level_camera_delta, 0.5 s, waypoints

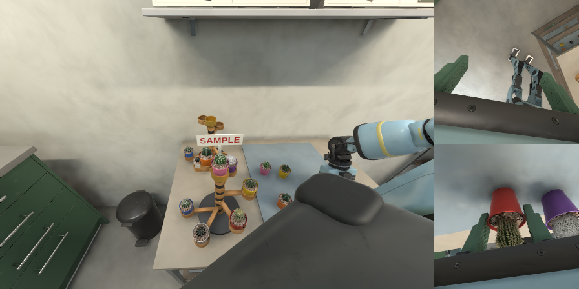R 474 539 326, 1 91 -42, 100 1 4, 51. L -472 170 -78, 0 100 0, 68 0 73, 110. Base. Head -32 40. Camera 590, 0 64 77, 100 0 0

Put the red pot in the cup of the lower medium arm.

R412450525500525500487 L500500500 B500500500
